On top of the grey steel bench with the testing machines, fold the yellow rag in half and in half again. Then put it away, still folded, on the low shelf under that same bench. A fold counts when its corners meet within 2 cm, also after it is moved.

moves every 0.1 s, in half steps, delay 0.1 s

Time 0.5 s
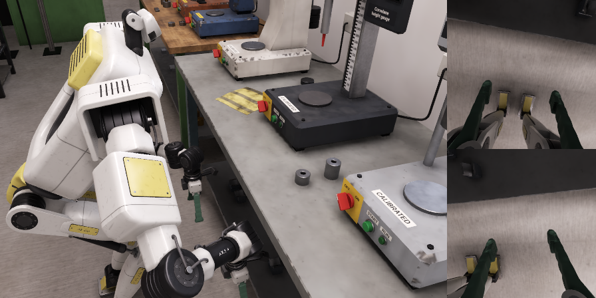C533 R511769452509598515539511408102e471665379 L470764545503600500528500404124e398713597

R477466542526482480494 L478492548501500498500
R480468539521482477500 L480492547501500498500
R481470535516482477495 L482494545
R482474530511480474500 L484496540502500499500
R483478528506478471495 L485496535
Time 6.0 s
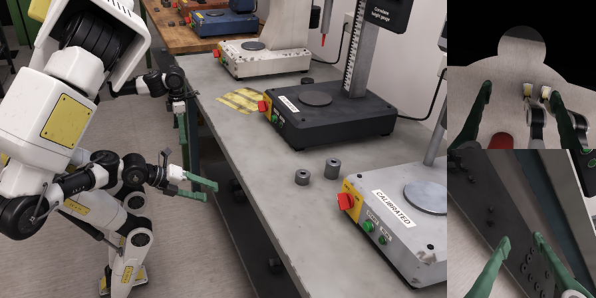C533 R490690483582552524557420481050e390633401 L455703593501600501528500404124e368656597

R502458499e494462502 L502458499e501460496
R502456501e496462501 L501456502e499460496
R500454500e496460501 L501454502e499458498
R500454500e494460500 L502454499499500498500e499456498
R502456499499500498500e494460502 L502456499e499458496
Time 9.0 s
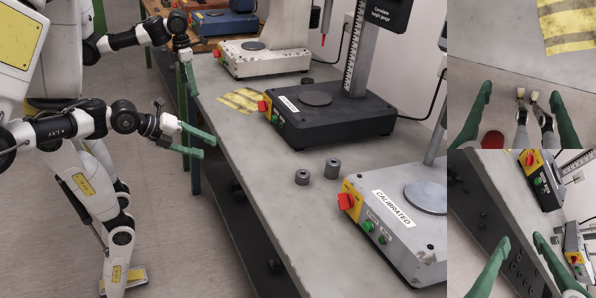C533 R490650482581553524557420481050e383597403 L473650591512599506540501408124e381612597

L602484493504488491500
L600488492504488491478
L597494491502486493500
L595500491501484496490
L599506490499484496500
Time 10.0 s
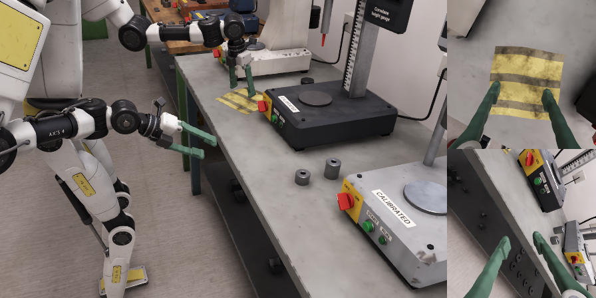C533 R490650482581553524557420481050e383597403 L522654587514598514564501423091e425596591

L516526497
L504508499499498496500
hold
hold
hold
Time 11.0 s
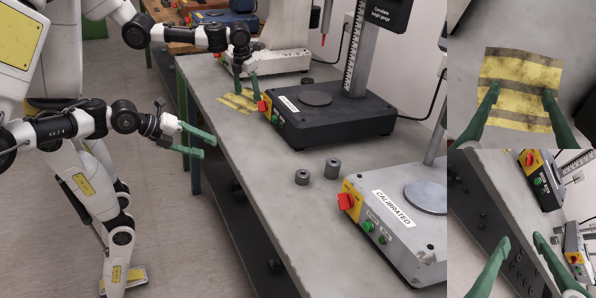C533 R490650482581553524557420481050e383597403 L525659587515598514566500425091e427595589

L500508500
L500510500
L500500500
hold
hold
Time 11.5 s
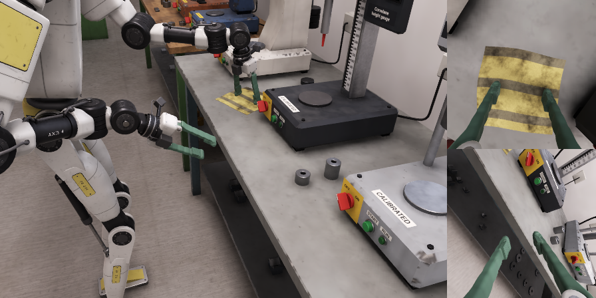C533 R490650482581553524557420481050e383597402 L525659587515598514566500425091e427595589

hold
hold
hold
R500498506498496499500 L495504497500502500500
R501498516496492499500 L489506491501506502500
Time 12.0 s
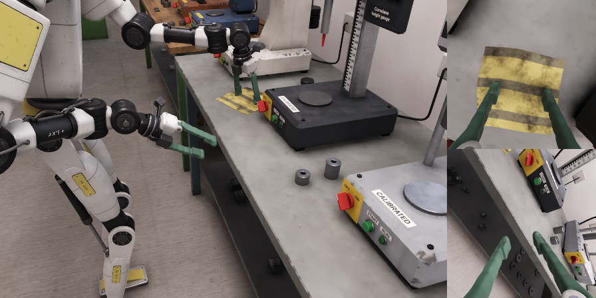C533 R490650483581553524557420483050e384597402 L525659586516598513566500425091e426595589

R501496531491486498500 L476506482501510502500
R500496544488478495500 L464506477500514500500
R500492552485472492500 L457506473500518500500
R500492556485472492500 L456506469501518502500
R500492558488474493500 L458506469501518502500
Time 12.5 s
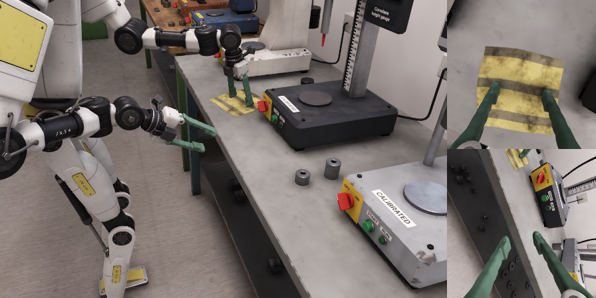C533 R489649495578552534554416503050e389599403 L516659580517598512555500417091e418601589

R497496561490474495500 L462506469501520502500
R495496562495480497500 L466506468501520502500
R494498564502484499500 L469506465501516502500
R492500567504486501500 L471506465501516502500
R493500569507488502500 L473506464501518502500
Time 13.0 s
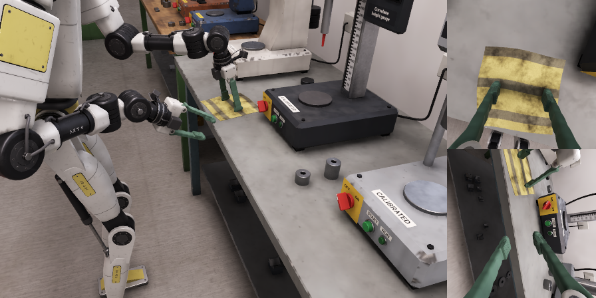C533 R488648512572551546550415515050e395603409 L507659571519598509541500409091e410605589

R491498569507488504500 L475506465501518502500
R494498564507488502500 L476506467500516500500
R494500550504492501500 L480506474500512500500
R495500533504494501500 L486506481502508501500
R498500515 L493506490501506502500
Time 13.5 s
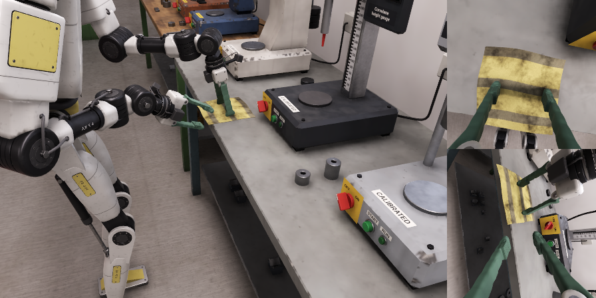C533 R486648527567550555551415515050e398607416 L502659564520598507529500404091e406606588

hold
hold
hold
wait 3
L498494501502500499494
L499480502501504498490
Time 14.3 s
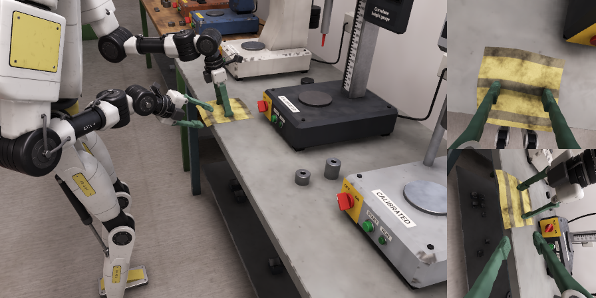C533 R486648527567549555551415515050e399607415 L502659563520598506528500404091e405607588

L500470508500516494487
R501500502 L496472514499528488478
R497500505 L493474519501538481500
R496500507500498500500 L492478521504546478474
R495500512501498502500 L492486517508548479500
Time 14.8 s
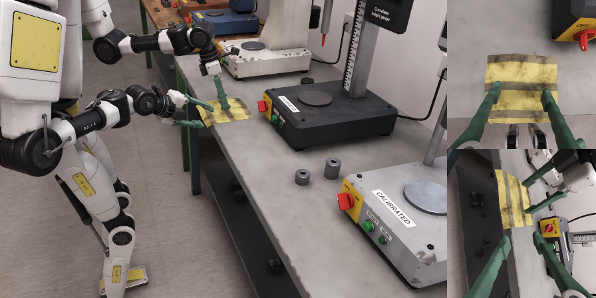C533 R486648528567549556551415515050e399607416 L501652567532595501505499400076e395610589

R496500516502498501500 L491492513511546480490
R495500518502496501500 L489496513514544477500
R493500521502496501500 L487496514516544477495
R493500521502496501500 L487496514518544476500
R493500521502496499500 L487496512520544476496
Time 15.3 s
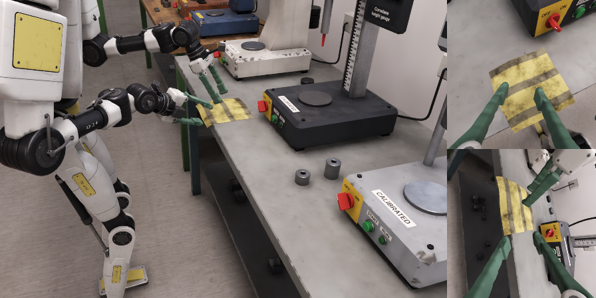C533 R484647533565549559551415514050e400608418 L498650571549587494464515408054e380612595

R495502518502496499500 L484496511522542475500
R495502518 L480496510522542475500
R496502516501498502500 L469500507523540472500
R496502514 L459502501523538471500e443468600
R497504511 L450502500525536470500
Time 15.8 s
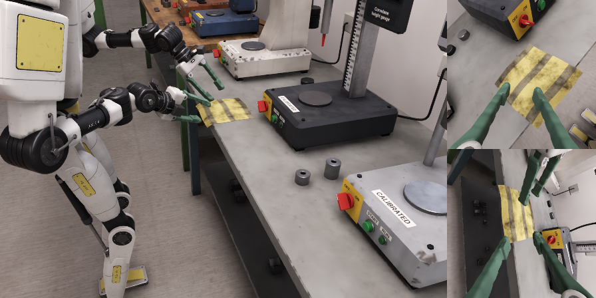C533 R483648537563549561551415515050e401609421 L492649573566574490439545435050e367607621

R496504509 L448502498529534469500
R496506509 L448502500530532468500
R496504509 L448502500530530466500
R497504511 L448502500532528466500
R496504509 L450502500530524468500
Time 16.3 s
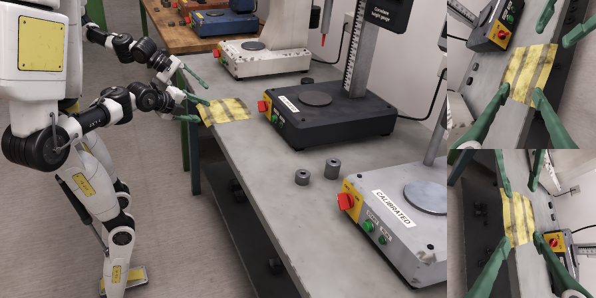C533 R482649540563549561551415515050e400609424 L478650573581556484442576470050e351600632

R497504505 L468500499519514480500
L489500499509506493500
hold
hold
R500500500
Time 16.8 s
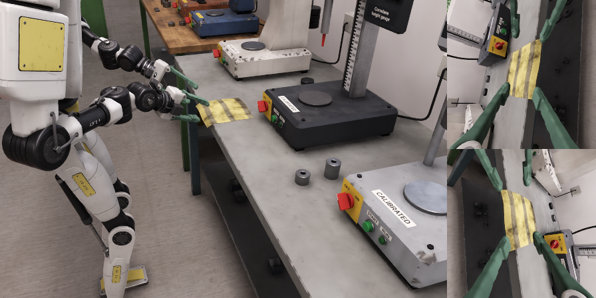C533 R482650541563549561551415515050e400609424 L472649573586548483449585486050e347598634

hold
R502514499500500500503 L502516499
R504542501500500500503 L506544500
R513556502 L513556502500500500503
R523546506 L521546507
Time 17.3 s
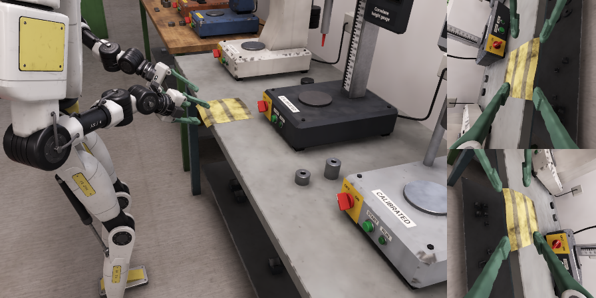C533 R483655541563549561551415515053e401610425 L473656573586548483449585485050e348600631

R529526508 L529528508
R534510509 L534510509
R527496509500500500489 L529494508500500500489
R514482504 L514482504
R502480499500500500485 L501480502500500500478
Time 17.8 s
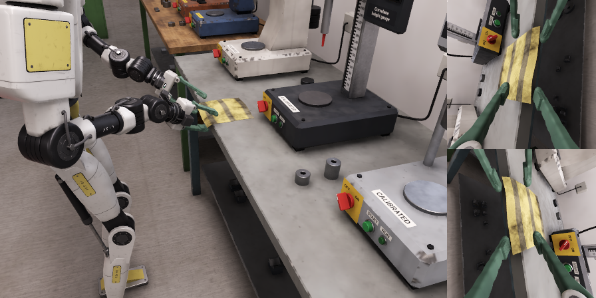C533 R490659543563548561551415515042e406611428 L481659575586548483450585485048e353601631

R498486499 L498486499
hold
hold
R501500502500500500490 L500500500500500500490
L500500500
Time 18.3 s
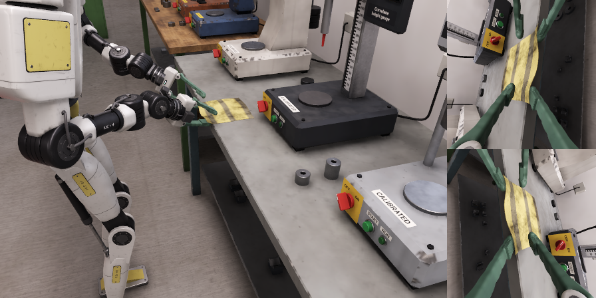C533 R490657543563548561551415515028e406611428 L481657575586548483450585485027e353601632

hold
hold
R502500499500500500492 L500500500500500500493
L502502499
R500502500500500500487 L502502499500500500487
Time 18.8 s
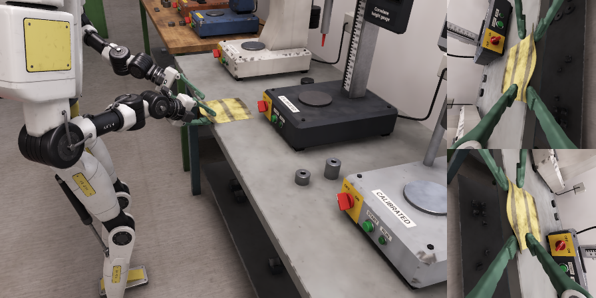C533 R490657543563548561551415515012e406611428 L481657575586548483450585485013e353601631

R501502502 L502502499
R501502502
R502500501 L502498499
R502496501 L502496501
hold
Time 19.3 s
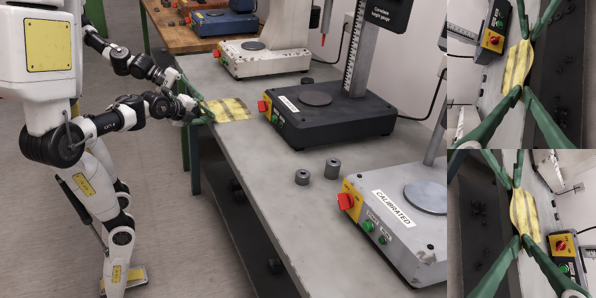C533 R490657544563548561551415515002e406611428 L481657575586548483450585485002e354601631

hold
hold
hold
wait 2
R506458500 L505456503
R513414501 L510414505
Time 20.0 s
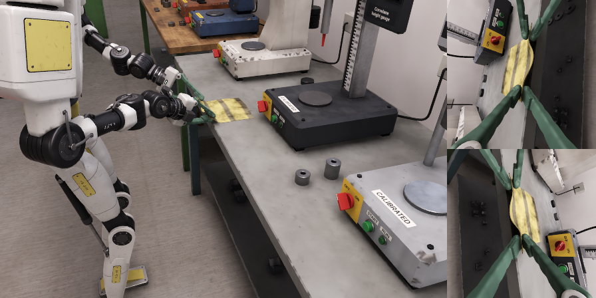C533 R491653544563548561551415515002e407611428 L482653575586548483450585485002e353600632

R513396501 L512396505
R509400502 L509400504
R506400500 L506400505
R504404501 L503404503
R504424501 L505422503
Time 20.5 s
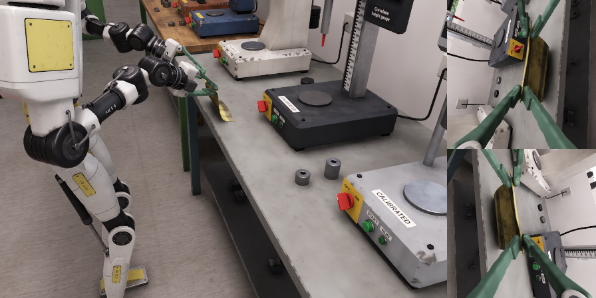C533 R493626544563548561551415515002e409611430 L483626576586548483450585486002e356597639

R506448500 L507448502
R511472501 L509472502
R513490502 L513490502
R518506505 L518508505e519498509
R523518508 L523520508
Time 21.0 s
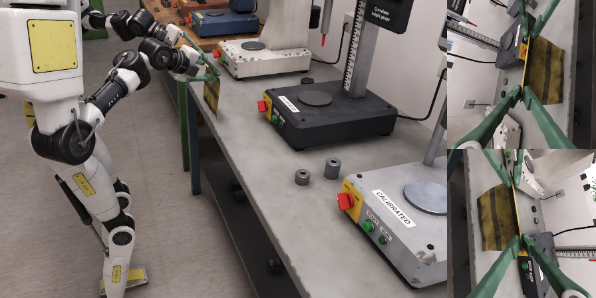C533 R496619545563548561551415515002e412612433 L486619577586548483450585485002e360596641

R532534510 L532532511
R541544511 L539542512
R543552513 L543550513
R545552512 L543554513
R543554511 L541554513
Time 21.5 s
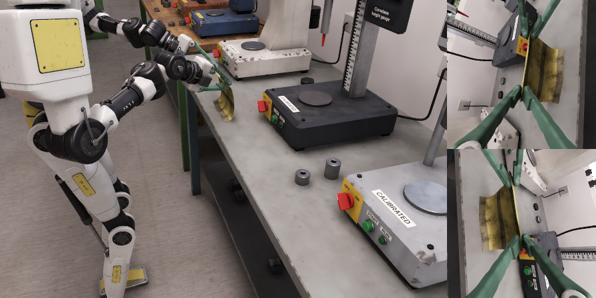C533 R507631548563548561551415515002e419612434 L497631580586548483450585485002e367597640

R541552511 L539552514
R539552512 L539550512
R536548510 L534548511
R522530504 L521530507
hold
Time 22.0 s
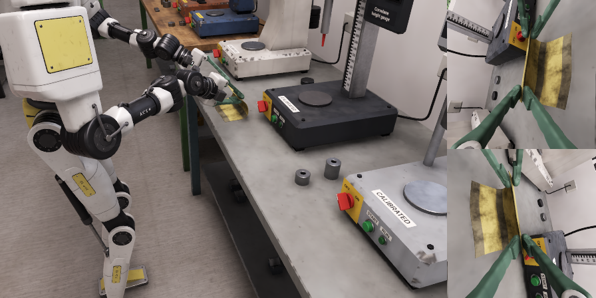C533 R516643551563548561551415515002e425612437 L506643583586548483450585485002e373600637

hold
hold
hold
hold
hold
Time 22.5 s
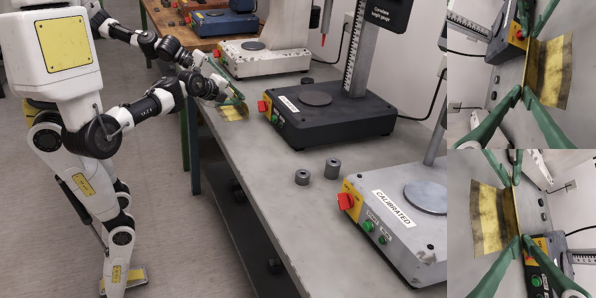C533 R516643550563548561551415515002e425612437 L506643583586548483450585485002e373600637

R500500500
L500500500
hold
hold
hold
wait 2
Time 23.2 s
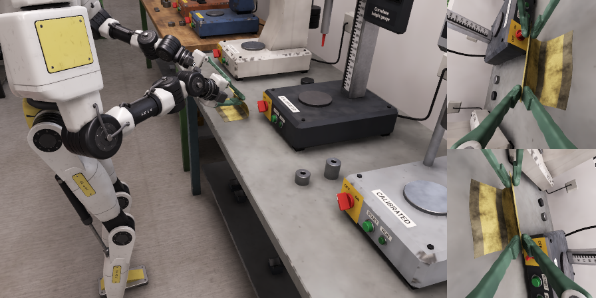C533 R516643551563548561551415515002e425612437 L506643583586548483450585485002e373600637

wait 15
R484518496496500509500 L485518500496500509500
R467538495495500518500 L472536496495500518500
R462542492493500521500 L465542493493500521500
R466538491493500521500 L465540493494500523500
R471534492493498521500 L471536494494500523500
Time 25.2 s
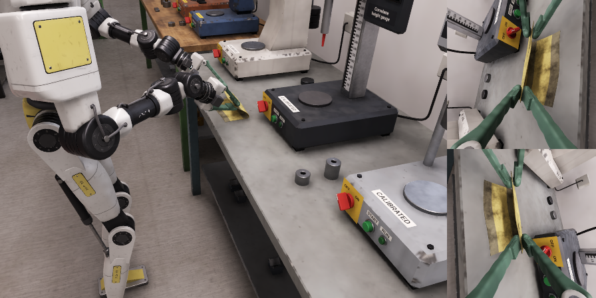C533 R510650549557558559561422518002e423612437 L500651582580557481440578482002e372599638

R475530493493498521500 L478530496495500520500
R484520496496500514500 L487520498496500514500
R493510498498500509511 L493510498498500509511
R499502498499500504500 L498502499499500504500
R502496501501500502514 L502496499501500502515
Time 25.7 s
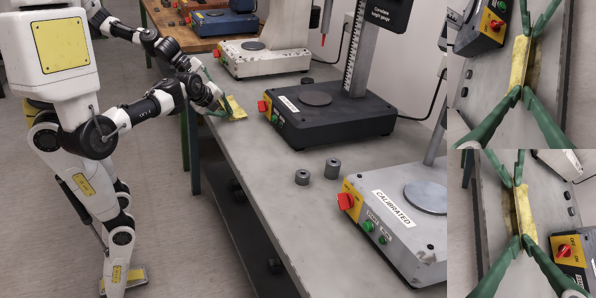C533 R505656548548567557570432521007e423612437 L496656581572566479430569479002e374599638

R504494501500500500500 L502494501500500500500
R502492499500500500504 L502492501500500500508
R493490498 L492492500
R482490495500500500503 L482488497
R472488489 L471486494499500498500
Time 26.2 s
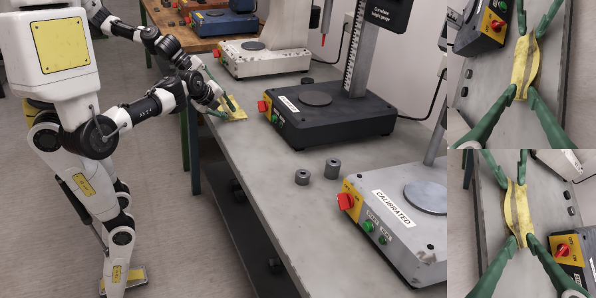C533 R505654548548567557570432520023e422612437 L495654581571567479430568479022e373598640

R467480487499500498500 L467480493
R469466486501500496500 L467466493501500496500
R474458489502500493500 L472456496502500493503
R486472494 L482472497
R495490497 L496490499
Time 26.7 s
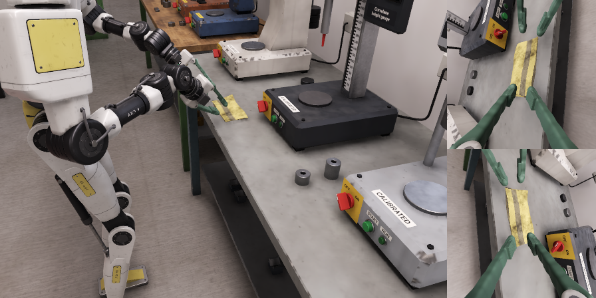C533 R497646544550565557568429520024e418612431 L487646579574564480433571480024e366596642

hold
hold
hold
hold
R484494473501500496503 L533510472502496501488
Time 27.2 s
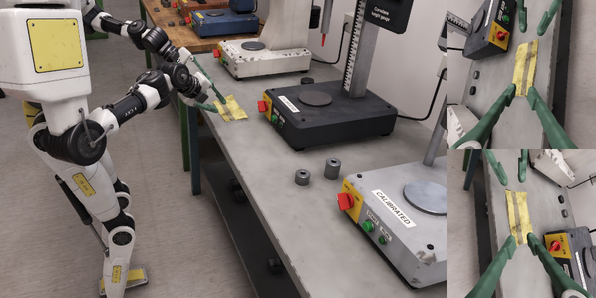C533 R497646544550565557568429520024e418612431 L487646579574564480433571480025e366596642

R469488444502500491505 L569522445507494502475
R464486427504500491500 L583524433509492502500
R468486424504500491507 L574522439509492502500
R475488422504500491500 L554524457507494502500
R486488415504500491505 L535526475
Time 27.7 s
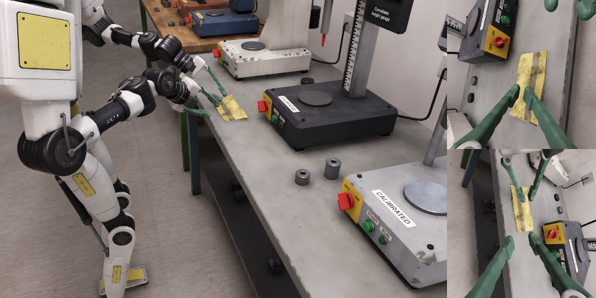C533 R489643528555560559563424519033e408606410 L504651566574566488433571480000e384606623

R494488406502500491500 L520528490
R499488402502500491500 L512528497500498500500
R500490415502500493500 L504524501
R500492435503500495500 L498516509
R499494461 L484508530
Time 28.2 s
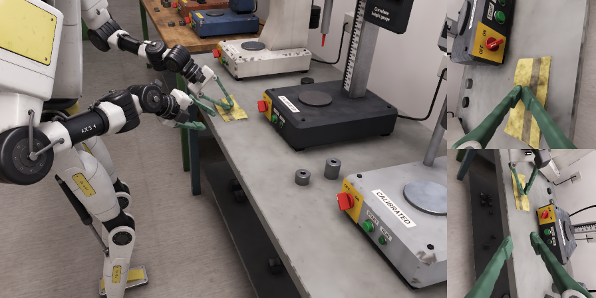C533 R488639504559554560557420517038e406591387 L508658564574567489433571480000e386606620

R498498478499500498503 L467506551
R497498484499500496503 L455506567
R497496482501500496503 L449506575e447476563
R496496480 L446506578e446470566
R498496480501502498500 L446506580e445468562
